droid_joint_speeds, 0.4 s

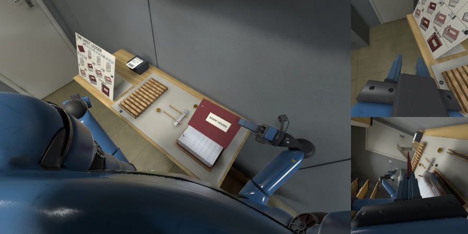R joints 31 1 117 -92 104 -3, 445 -184 220, 32 93 -14, 44 -28 -86, 4. L joints 55 0 135 0 -80 -15, 350 601 204, 47 67 -58, 70 -68 -21, 36. Torso joints 652. Base. Head 17 60. Camera 95 19 741, 48 14 -86, 29 -96 0

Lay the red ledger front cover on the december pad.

[0.03, -0.23, 0.14, 0.01, 0.09, 0.94, 1.00, 0.00, 0.00, 0.00, 0.00, 0.00, 0.00, 0.61, 0.000, 0.000, 0.000, 0.000, 0.00, 0.00]
